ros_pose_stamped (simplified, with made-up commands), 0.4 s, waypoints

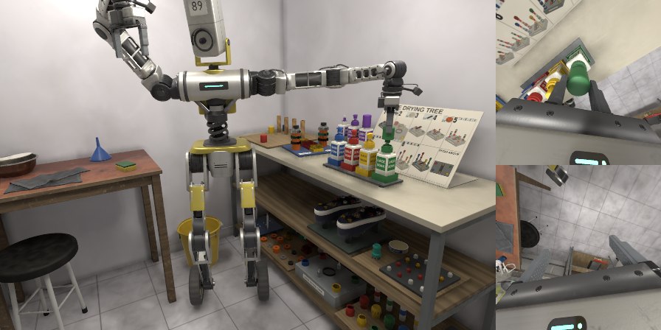R 406 -225 1290, 0 0 -100, 57 82 0, 110. L 318 646 994, 0 0 -100, 91 -41 0, 39. Base. Camera 1446 82 1231, -95 3 -30, 5 100 -4
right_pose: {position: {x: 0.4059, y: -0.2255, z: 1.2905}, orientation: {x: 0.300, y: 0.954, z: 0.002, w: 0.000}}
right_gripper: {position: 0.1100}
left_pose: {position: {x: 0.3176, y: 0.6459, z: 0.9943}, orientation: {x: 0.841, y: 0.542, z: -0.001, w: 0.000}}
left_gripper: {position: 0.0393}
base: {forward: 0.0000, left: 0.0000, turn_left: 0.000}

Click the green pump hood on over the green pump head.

left_pose: {position: {x: 0.3174, y: 0.6461, z: 0.9621}, orientation: {x: 0.841, y: 0.542, z: 0.000, w: 0.001}}
left_gripper: {position: 0.0293}
